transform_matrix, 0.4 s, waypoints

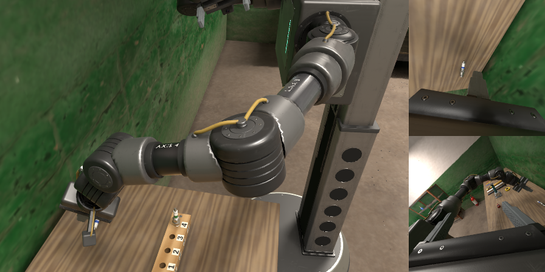R 309 115 1241, -5 98 -18, 92 -2 -39, 110. L 608 489 889, 46 -29 -84, 88 7 46, 0. Base. Camera 282 991 1527, 7 -79 -61, -100 -8 0
right matrix: 0.385 0.921 -0.052 0.309 0.184 -0.021 0.983 0.115 0.904 -0.388 -0.177 1.241; gripper: 0.110
left matrix: 0.071 0.885 0.460 0.608 0.956 0.072 -0.285 0.489 -0.285 0.460 -0.841 0.889; gripper: 0.000
base: 0.000 0.000 0.000

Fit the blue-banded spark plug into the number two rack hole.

right matrix: 0.385 0.921 -0.053 0.309 0.183 -0.021 0.983 0.115 0.904 -0.388 -0.177 1.241
left matrix: 0.016 0.984 0.176 0.613 0.876 0.071 -0.477 0.457 -0.482 0.162 -0.861 0.857; gripper: 0.030
